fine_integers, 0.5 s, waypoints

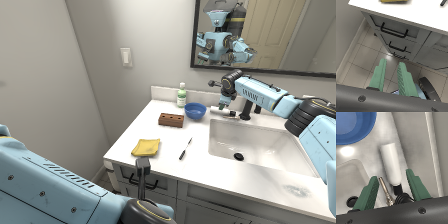R 557 -634 96, 41 -37 -84, 52 -66 54, 51. L 283 -67 94, 58 -12 -81, -53 -81 -26, 22. Camera 99 -43 470, 74 -41 -53, -48 -88 0
55693,-63352,9584,24491,8891,3681,5108,28329,-6661,9393,-27563,9447,-9483,2185

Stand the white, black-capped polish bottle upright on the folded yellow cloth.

58491,-66659,2742,24474,8890,3682,5109,28343,-6643,9409,-27564,9446,-9479,2185
